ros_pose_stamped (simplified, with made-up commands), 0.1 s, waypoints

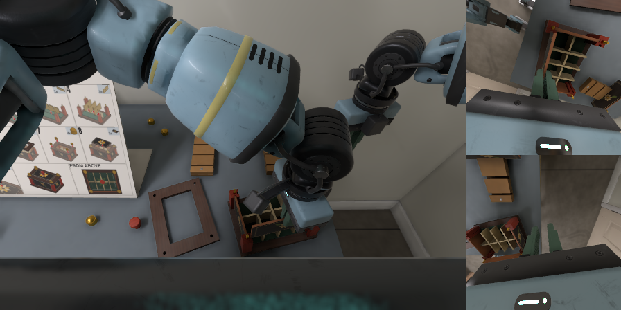R 446 -260 155, -1 0 -100, 23 -97 0, 17. L 282 -107 128, 0 0 -100, 97 24 0, 3. Base. Head 0 50. Camera 94 0 541, 64 0 -77, 0 -100 0
right_pose: {position: {x: 0.4456, y: -0.2597, z: 0.1547}, orientation: {x: -0.993, y: -0.118, z: 0.003, w: 0.002}}
right_gripper: {position: 0.0174}
left_pose: {position: {x: 0.2824, y: -0.1070, z: 0.1281}, orientation: {x: 0.618, y: 0.786, z: 0.001, w: 0.002}}
left_gripper: {position: 0.0034}
base: {forward: 0.0000, left: 0.0000, turn_left: 0.000}
head: {pan: 0.000, tilt: 0.871}

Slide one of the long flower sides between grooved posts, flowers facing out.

right_pose: {position: {x: 0.4446, y: -0.2592, z: 0.1550}, orientation: {x: -0.993, y: -0.117, z: 0.002, w: 0.001}}
left_pose: {position: {x: 0.2824, y: -0.1070, z: 0.1221}, orientation: {x: 0.619, y: 0.786, z: 0.004, w: -0.001}}
left_gripper: {position: 0.0004}
base: {forward: -0.0002, left: -0.0004, turn_left: 0.000}
head: {pan: 0.002, tilt: 0.870}
